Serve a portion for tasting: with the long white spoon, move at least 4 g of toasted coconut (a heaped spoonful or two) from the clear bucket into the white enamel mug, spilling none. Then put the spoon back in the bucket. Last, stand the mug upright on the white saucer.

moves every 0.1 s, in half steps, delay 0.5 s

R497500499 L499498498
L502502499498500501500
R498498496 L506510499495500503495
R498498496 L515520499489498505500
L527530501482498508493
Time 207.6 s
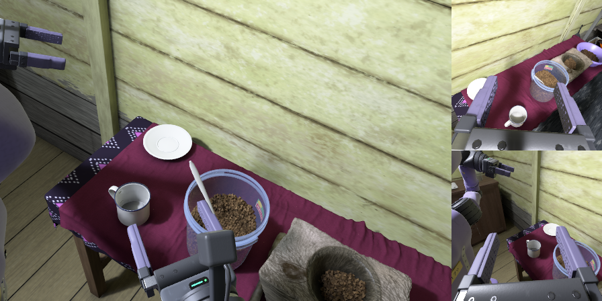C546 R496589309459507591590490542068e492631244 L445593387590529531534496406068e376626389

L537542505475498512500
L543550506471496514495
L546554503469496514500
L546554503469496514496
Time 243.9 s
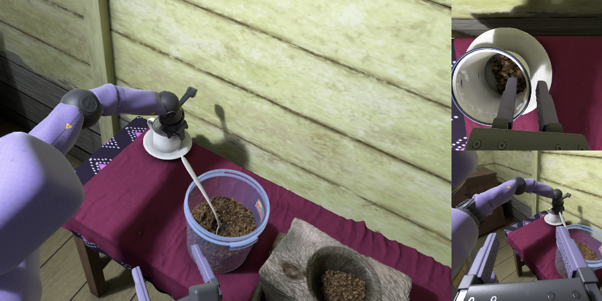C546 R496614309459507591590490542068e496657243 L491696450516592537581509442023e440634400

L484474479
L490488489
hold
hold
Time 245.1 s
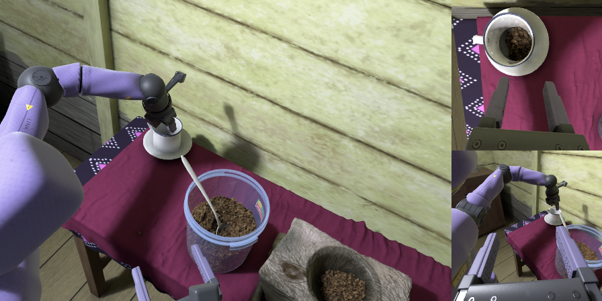C546 R496614309459507591590490542068e496657243 L483677439516592537581509443041e423624401

hold
hold
hold
hold
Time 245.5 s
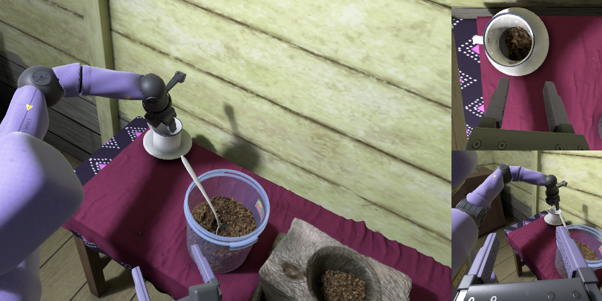C546 R496614309459507591590490542068e496657243 L483677439516592537581509443041e423624401

done
